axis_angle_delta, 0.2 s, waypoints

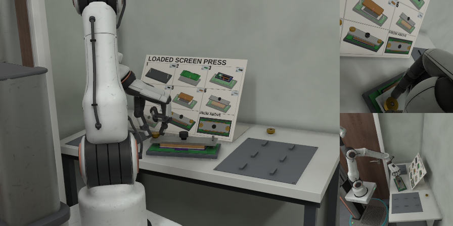R 472 271 66, 5 -3 -100, 86 -50 6, 12, tips 20 42 177, 22 88 178, 10 63 98, -14 59 89, -30 58 79. Base. Camera -497 -710 519, 70 66 -27, 68 -73 -3

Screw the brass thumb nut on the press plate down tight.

position: 0.0 0.1 0.0; rotation: 0.75 -0.66 0.06 0.1; gripper: 1.6; thumb: 0.1 -0.4 0.0; index: -0.1 0.4 0.0; middle: 0.0 0.0 0.0; ring: 0.0 0.0 0.0; little: 0.0 0.0 0.0
base: 0.0 0.0 0.0
